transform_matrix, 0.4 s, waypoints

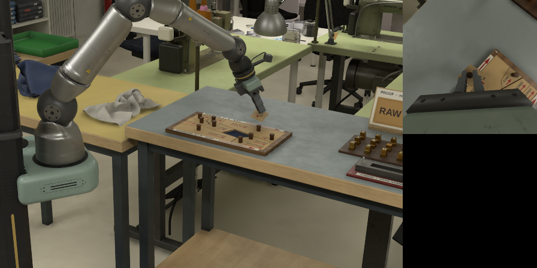R 666 -123 72, 44 -8 -90, -18 -98 0, 13. Base. Camera -418 -1799 768, 43 82 -37, 89 -45 2
matrix: 0.881 -0.182 0.437 0.666 -0.162 -0.983 -0.083 -0.123 0.444 0.002 -0.896 0.072; gripper: 0.013
base: 0.000 0.000 0.000

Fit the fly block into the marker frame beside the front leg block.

matrix: 0.782 0.489 0.387 0.600 0.437 -0.872 0.220 -0.139 0.445 -0.002 -0.895 0.070; gripper: 0.000
